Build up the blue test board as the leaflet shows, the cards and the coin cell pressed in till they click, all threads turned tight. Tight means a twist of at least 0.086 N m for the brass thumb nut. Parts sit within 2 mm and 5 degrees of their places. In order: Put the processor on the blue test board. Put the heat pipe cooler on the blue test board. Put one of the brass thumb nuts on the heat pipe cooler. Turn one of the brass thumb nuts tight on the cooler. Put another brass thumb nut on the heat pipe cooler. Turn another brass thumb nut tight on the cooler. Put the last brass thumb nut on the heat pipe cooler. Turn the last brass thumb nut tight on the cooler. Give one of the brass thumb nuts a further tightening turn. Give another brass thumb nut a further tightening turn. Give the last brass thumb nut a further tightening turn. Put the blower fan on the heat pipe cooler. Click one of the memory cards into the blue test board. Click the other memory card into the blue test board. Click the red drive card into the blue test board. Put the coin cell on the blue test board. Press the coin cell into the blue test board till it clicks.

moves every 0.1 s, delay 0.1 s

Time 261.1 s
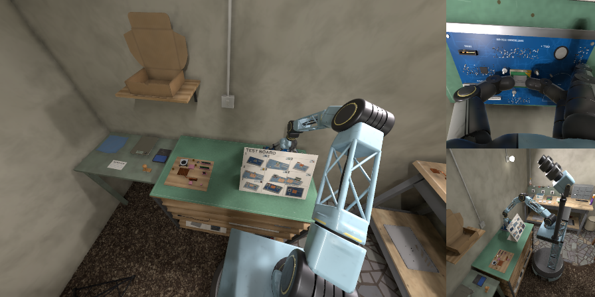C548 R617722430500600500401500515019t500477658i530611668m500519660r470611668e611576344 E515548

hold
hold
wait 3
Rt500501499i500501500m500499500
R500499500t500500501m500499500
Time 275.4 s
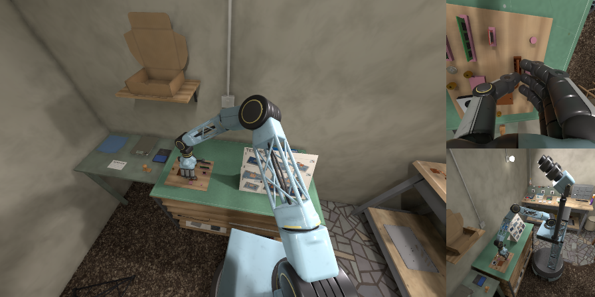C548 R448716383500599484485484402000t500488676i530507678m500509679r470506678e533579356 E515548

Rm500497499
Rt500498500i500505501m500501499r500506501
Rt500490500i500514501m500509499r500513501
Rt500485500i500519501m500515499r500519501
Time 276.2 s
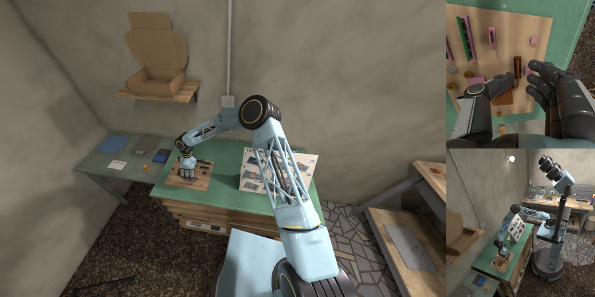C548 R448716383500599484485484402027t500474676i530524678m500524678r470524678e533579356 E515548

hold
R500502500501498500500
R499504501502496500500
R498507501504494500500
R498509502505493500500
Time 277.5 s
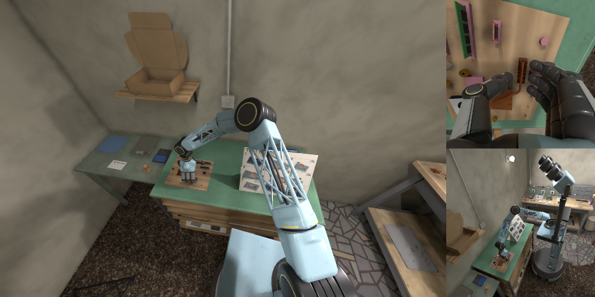C548 R448722384501600490494490401030t500473676i530525678m500526678r470525678e529581356 E515548

R501504504i500495500m500496500r500495500
Rt500505500i500495500m500495500r500495500
R501505502t500504500i500495500r500495500
Rt500504500i500501500r500495500
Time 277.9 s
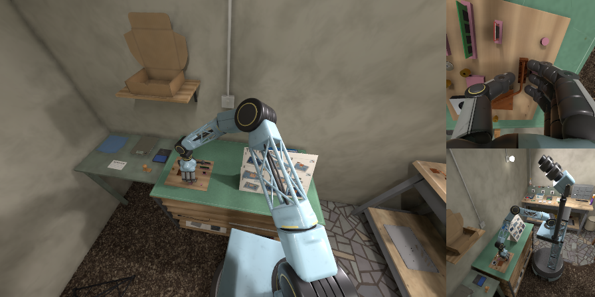C548 R448722385501599490494490401026t500478676i530520678m500527678r470519678e530582357 E515548

R501506501t500504500i500502500r500495500
Rt500504500r500495500
Rt500504500m500499500r500495500
Rt500504500r500500499
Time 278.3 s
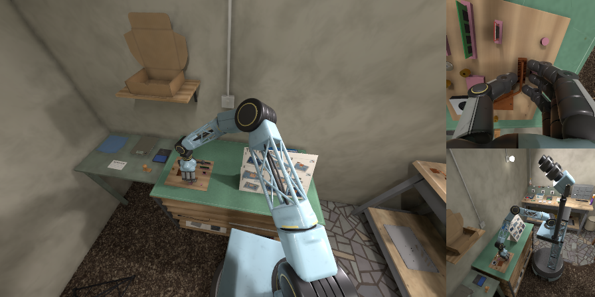C548 R448722385501599489495489401021t500482676i530520678m500527678r470514678e530582357 E515548

Rt500504500r500501500
Rt500504498i500497499m500496499r500496498
Rt500502498
Rt500502498m500494499r500494498
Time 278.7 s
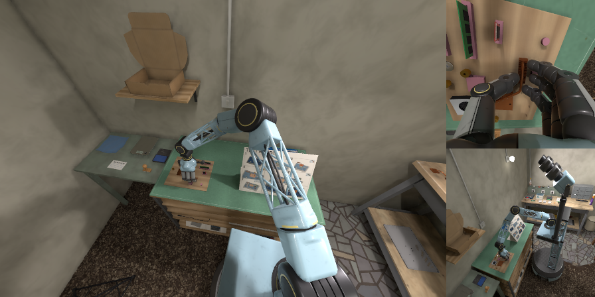C548 R448723385501599489495489401019t500486675i530520678m500528677r470513678e530582357 E515548

R501505501t500502499r500495499
Rm500495500
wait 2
R500503501m500496500
R500501500
R499501499501499500500
R498501500501498500500
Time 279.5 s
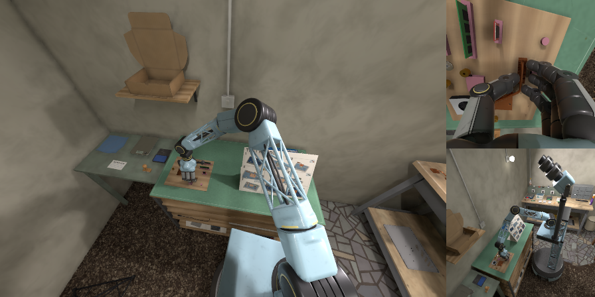C548 R448722385501599490495490401016t500486675i530519678m500525677r470512678e530582357 E515548

R496501501501497500500
R496501502501497500500
R497501504500498500500i500498500
R500501506500499500500
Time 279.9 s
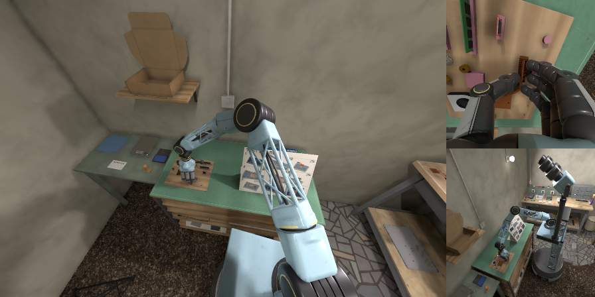C548 R446722385501600491499491400013t500487674i530519678m500523677r470511678e529582356 E515548

R501502508
R501501509i500497499
R501502508
R501502507i500498499r500497499
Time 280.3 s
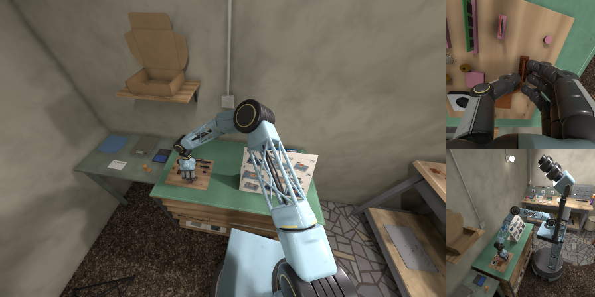C548 R446722388501600490499490400013t500487674i530519678m500523677r470512678e529583357 E515548

Ri500499500r500499500
Rt500499500i500500501r500500499
Ri500501500m500501500r500501500
Rt500498500i500501500m500502500
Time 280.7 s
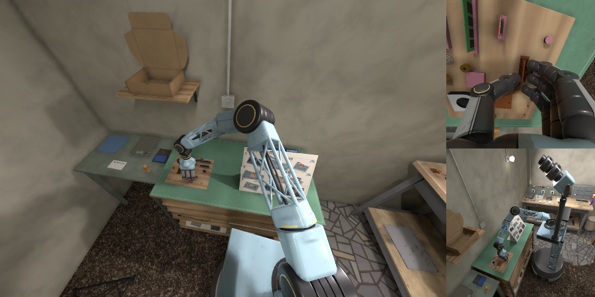C548 R446722388501600490499490400013t500487674i530520678m500523677r470513678e529584357 E515548

Rt500498500i500502500r500501500
R501501501t500496500i500503500m500504500r500502500
Rt500491500i500506500m500506500r500507499
Rt500490501i500507500r500511499
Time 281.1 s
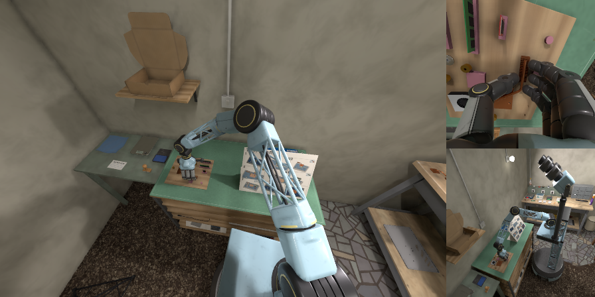C548 R446722389501600490499490400019t500484674i530523678m500526677r470516678e529584357 E515548

Rm500503501r500509500
Rt500495501i500501500m500503501r500504500
Rt500497501i500498500m500504501
Ri500496500m500504502r500499500
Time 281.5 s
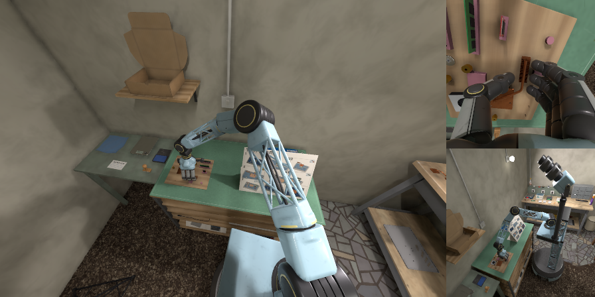C548 R446723389501600490499490400029t500476675i530528678m500528677r470525678e529584357 E515548

Ri500496501m500505502
Ri500497500
Ri500498500m500506502
hold
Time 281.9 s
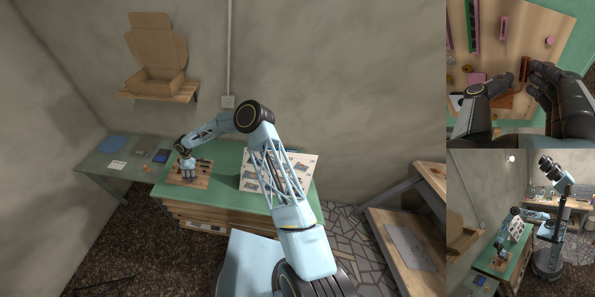C548 R447722389501600490499490400030t500475676i530525678m500528678r470524678e529584357 E515548

Ri500498500m500507502
Rm500508502
hold
R501499499
R501497499m500509501
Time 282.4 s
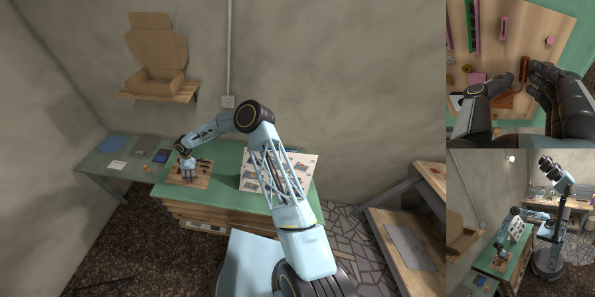C548 R447722389501600490499490400030t500475676i530524678m500528678r470524678e529584357 E515548

R501495498500502500500t500503501m500499501r500497501
R502495496500505500500t500504500m500489499r500496500
R503497496500506500500t500505500m500486499r500495500
R502499497500504501500t500501500i500499500m500496500r500499500
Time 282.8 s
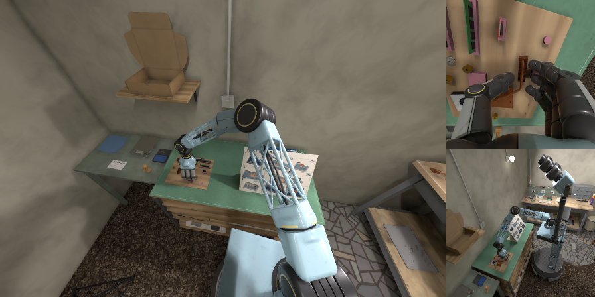C548 R447721388501600490496490401029t500476676i530523678m500529679r470522678e530582357 E515548

R501501499t500504499i500496499m500501499r500498499
R500503500t500501500i500498500m500498500r500499500
R500504500t500502500i500496500m500495500r500498500
Ri500497500
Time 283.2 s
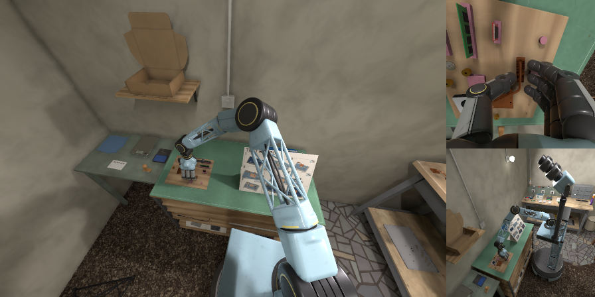C548 R447721387500600490493490401021t500480676i530521678m500524678r470519678e530581357 E515548

Ri500499500m500500499r500501500
Rt500503499i500499499m500500499r500499499
Rt500501500i500499500m500498500r500499500
Rt500504500i500496500m500497500r500496500
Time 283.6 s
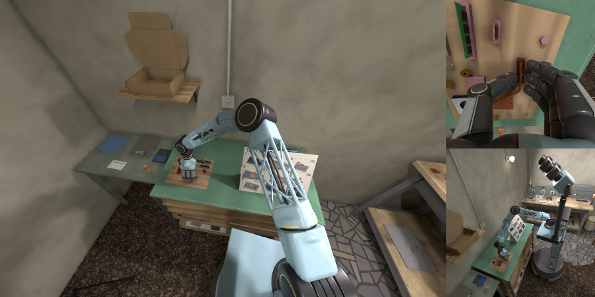C548 R447722387500600490493490401016t500481675i530518678m500520677r470518677e530582357 E515548

Rm500496501r500497501
Ri500496500m500496500r500496500
Ri500497500m500496500r500497500
Ri500499500m500500499r500499500
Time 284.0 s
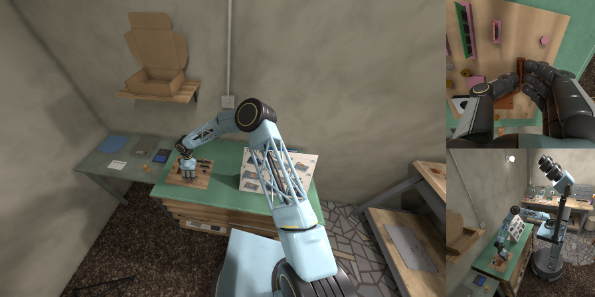C548 R447722387500600490493490401009t500484676i530515678m500516678r470514678e530582357 E515548

Rt500502499
Rt500503499i500499500m500499500r500499500
R499500499
R498500499500499500500
R497500500500498500500
R497500502500498500500t500502500
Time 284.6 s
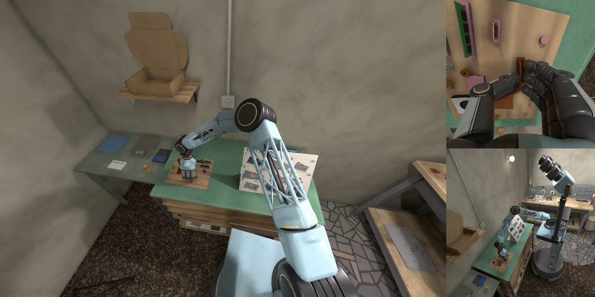C548 R447722387500600490493490401006t500486675i530514678m500515678r470513678e530582357 E515548

R498500504500498500500
R500501506
R501501507t500501500i500498500m500499500r500499500
R502501508
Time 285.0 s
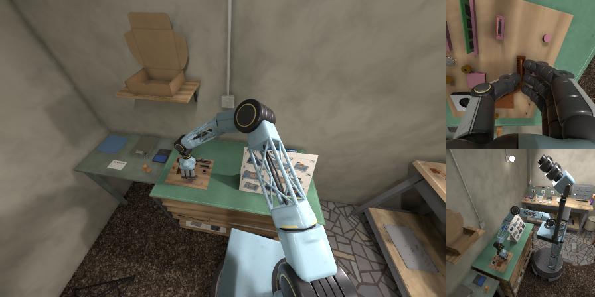C548 R446722389500600490496490401004t500488675i530514678m500515678r470513678e529583357 E515548

R501501507
R501501506i500499499
Rt500497500i500501499m500501499r500502499
Rt500491501i500507500m500505500r500507500
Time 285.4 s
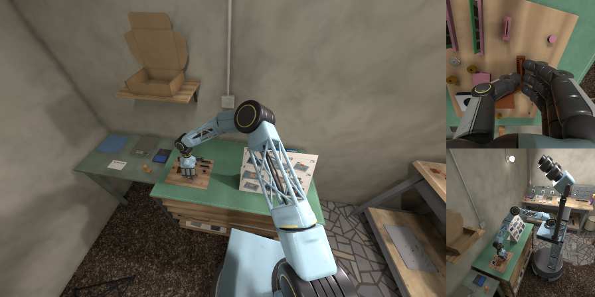C548 R446722391500600490496490401004t500488675i530513678m500515678r470513678e529584358 E515548

Rt500487501i500510500m500508500r500510500
R501500500m500508501
Rm500505500r500505500
Rt500497500m500502500
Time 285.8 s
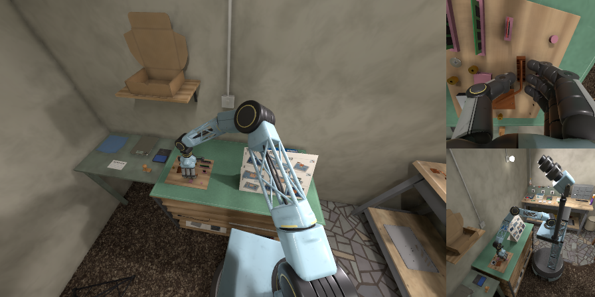C548 R447722391500600490496490401021t500477676i530522678m500522678r470521678e530584358 E515548

hold
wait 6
R501501499500497500500
R502502498499495499500
R503503498
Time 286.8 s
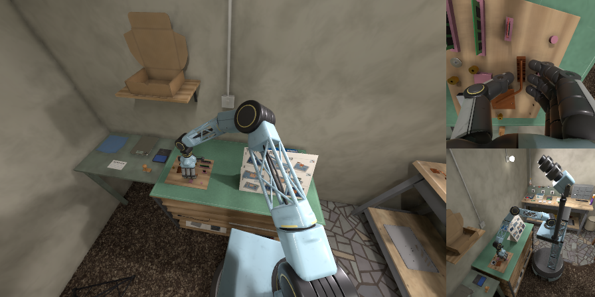C548 R447722391500600490497490401026t500475676i530523678m500524678r470523678e530584358 E515548

R501503499
R501503500
hold
Rt500502500i500499500m500498500r500499500
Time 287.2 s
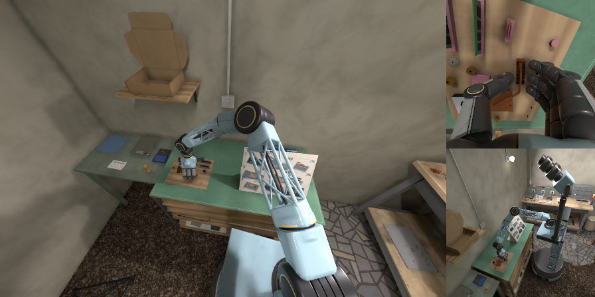C548 R447723391502599490500490401025t500475676i530523678m500524678r470523678e529585358 E515548

R500501500500499500500t500505500i500496500m500495500r500495500
hold
R500501499t500505500i500495500m500495500r500495500
Rt500505500i500495500m500495500r500495500
Rt500504500i500495500m500500499r500495500
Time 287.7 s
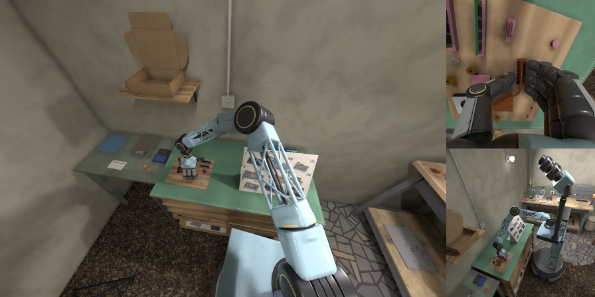C548 R447723391502599490501490401017t500479676i530519678m500519678r470519678e529586358 E515548

Rt500499500i500501500m500501500r500495500
Ri500501500r500495500
Rr500495500
Rt500505498i500497499m500498499r500499499
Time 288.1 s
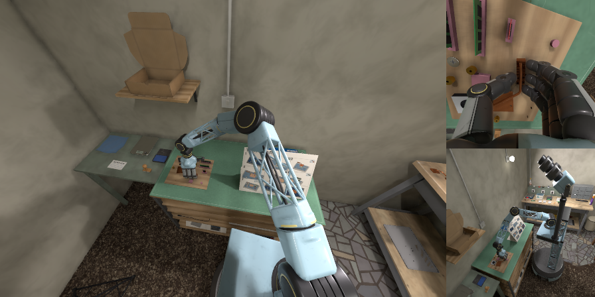C548 R447723391502599490501490401016t500480676i530518678m500519678r470513678e529585358 E515548

Rt500512496i500493498m500494498r500496498
Rt500519493i500490497m500491497r500493497
Rt500519492i500490496m500491496r500492496
Ri500489496r500491496
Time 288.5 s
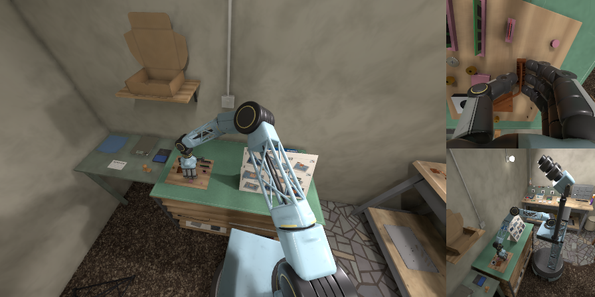C548 R447723391502599490501490401013t500482675i530517678m500518678r470513678e529586358 E515548

Rt500517493m500491497
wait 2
R500498500
R500496500
R500493500
R501491500
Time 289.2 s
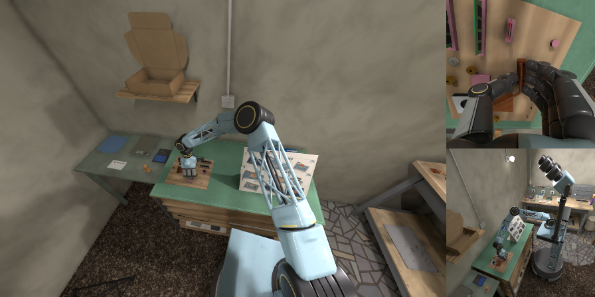C548 R447723391502599490501490401010t500484675i530516678m500517677r470512677e530585358 E515548

R501489500
R500488499m500496499r500496499
R500487499t500509496i500494498
R500489500t500508497i500496500m500494499r500497500
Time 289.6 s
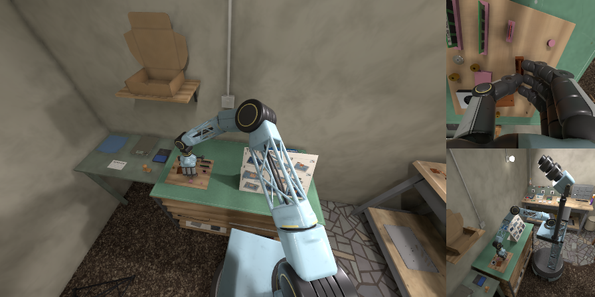C548 R448719391502599490501490401000t500494671i530508675m500513676r470504674e530583357 E515548

Ri500497500m500493498
Rt500493505i500505504m500501502r500505504
R500500500t500496504i500503503m500498501r500504503
Ri500501503m500497501r500503503
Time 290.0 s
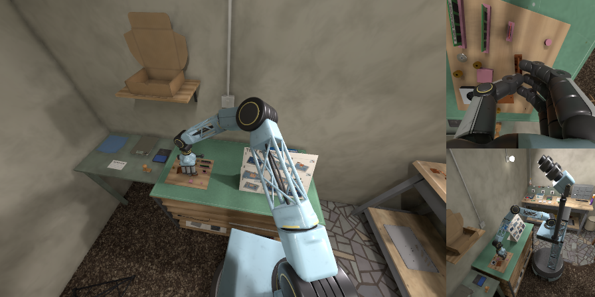C548 R447716391502599490501490401000t500494672i530506676m500514677r470503675e531581357 E515548

Ri500498501m500495500r500501501
Rt500496501i500502500m500498500r500505500
Rt500493501i500507500m500503500r500508500
Rt500490500i500510500m500507499r500511500
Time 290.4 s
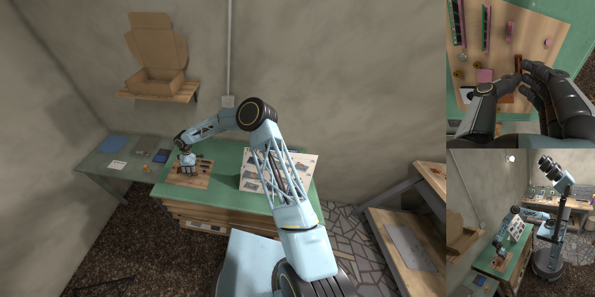C548 R447716391502599490501490401000t500490676i530508678m500511679r470507678e531581357 E515548

Rt500489500i500511500m500510500r500511500
Rt500489500i500511500m500511500r500511500
Rt500492500
Rm500504500
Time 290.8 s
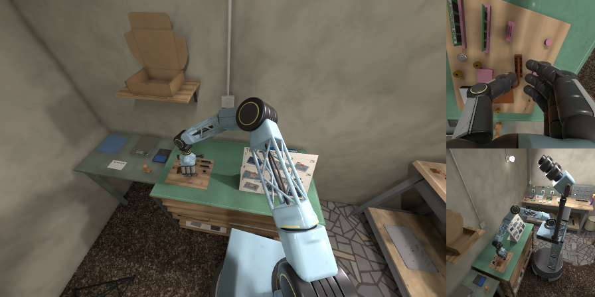C548 R447716391502599490501490401019t500478676i530520678m500521678r470520678e531581357 E515548

hold
hold
R500502500502499500500
R501505500504499500500
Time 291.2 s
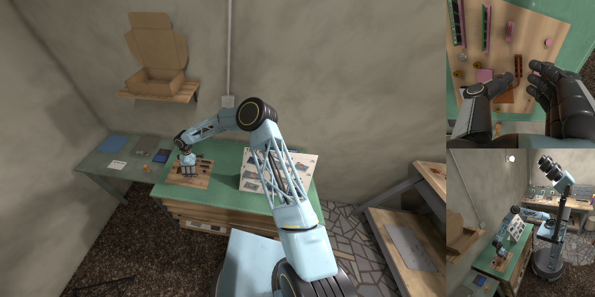C548 R447716391502599490501490401028t500474676i530524678m500524678r470524678e531581357 E515548

R501509499507498500500
R501511499508498501500
R501512499506498501500
R501511500
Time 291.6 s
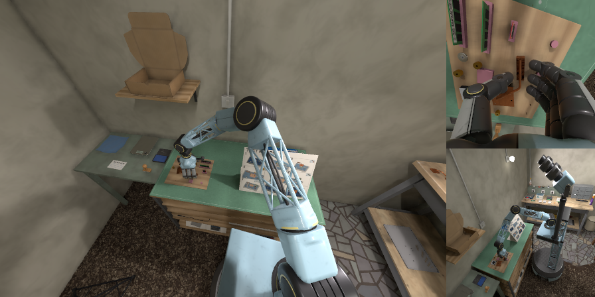C548 R448720391501600499504499400028t500474676i530524678m500525678r470524678e529579355 E515548

R500510500
R500507500
R500505500
R500503500
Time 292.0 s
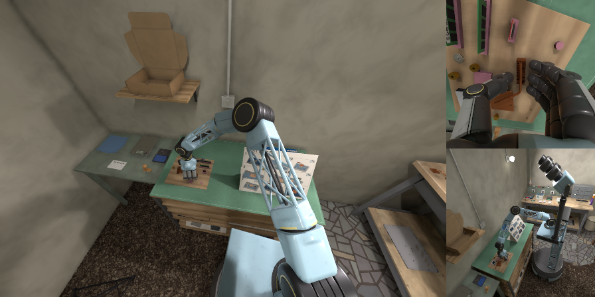C548 R448724391501600500504500400028t500474676i530524678m500525678r470524678e527580355 E515548

hold
R500502499t500499500
hold
Rt500498501
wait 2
R500501499501500500500
R500501499502500500500t500500501i500498500m500498500r500499500
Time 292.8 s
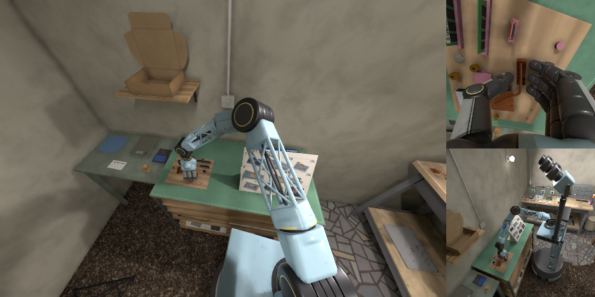C548 R447724391501600500504500400027t500474676i530524678m500524678r470524678e527580355 E515548

R500500499t500504500i500495500m500495500r500496500
Rt500505500
Rt500506500i500495500m500495500r500496500
Rt500505500i500495500m500495500r500496500
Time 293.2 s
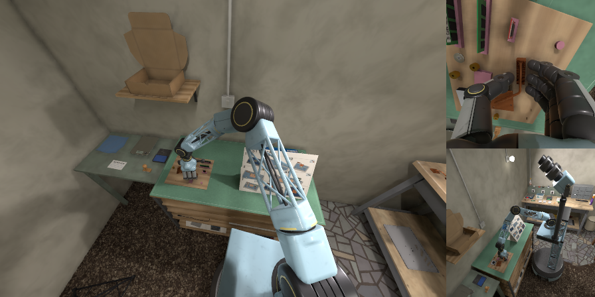C548 R447724391501600502504502400021t500476676i530521678m500521678r470521678e526579354 E515548

Rt500505500i500495500m500495500r500496500
Rt500501500i500495500m500500499r500496500
Ri500500499m500501500r500496501
Ri500501499r500496500
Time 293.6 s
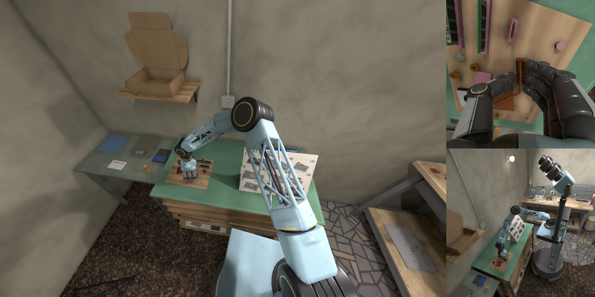C548 R447724391501600502504502400016t500480676i530516679m500519678r470516678e526579354 E515548

Rr500495500
Rr500494500
Rt500505498i500498500m500497499r500498499
Rt500513495i500494498m500493498r500495497
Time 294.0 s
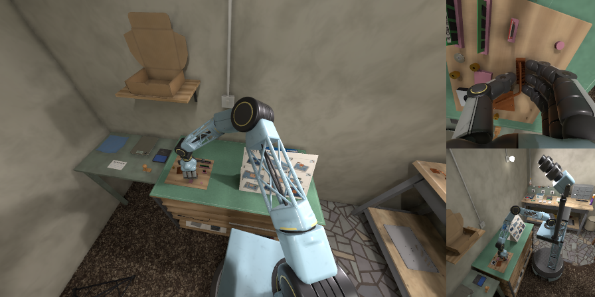C548 R447724391501600502504502400017t500479676i530517678m500519678r470513679e526579354 E515548

Rt500520491i500490496m500490496r500492495
Rt500521491i500489496m500489496r500490496
R500499500
R500498500
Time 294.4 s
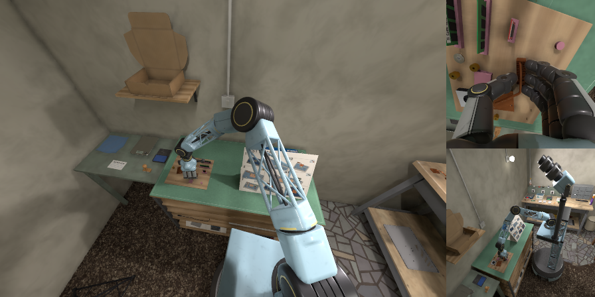C548 R448724391501600502504502400013t500482675i530516677m500518678r470512677e526579354 E515548

R500497500
R500496500
R500495500
R500494500
